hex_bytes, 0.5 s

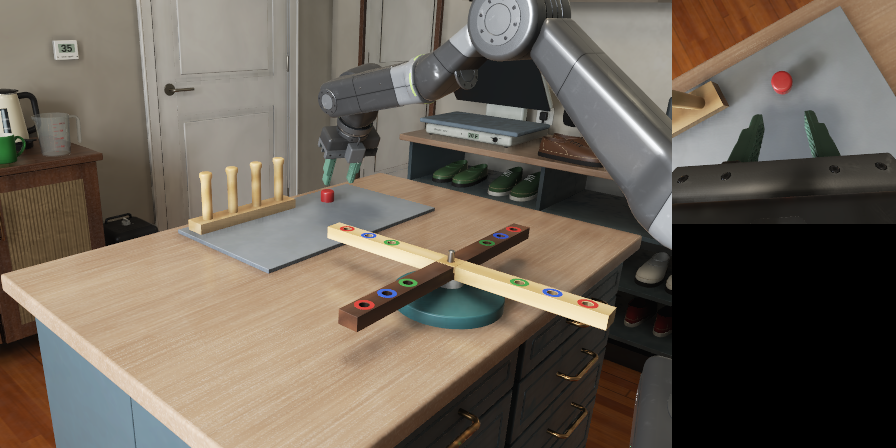R 14 320 1201, -19 88 43, 92 0 39, 44. Base. Camera 397, 1 33 94, 100 -3 0

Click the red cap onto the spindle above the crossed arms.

A1E7F79847AC83A8A098F800800800
